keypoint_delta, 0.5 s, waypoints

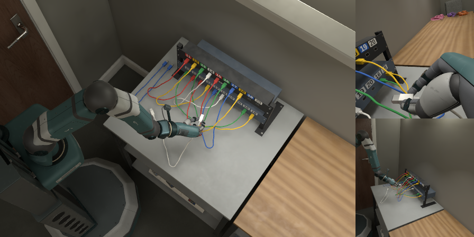R 72 1494 611, 47 59 66, 82 0 -58, 2, tips 16 35 124, 16 59 126, 7 45 62. Base. Camera 2480, -1 92 38, 100 1 0

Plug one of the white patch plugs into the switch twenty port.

R610542490515497493506497497t501519493i503482493m500500500 B500500500
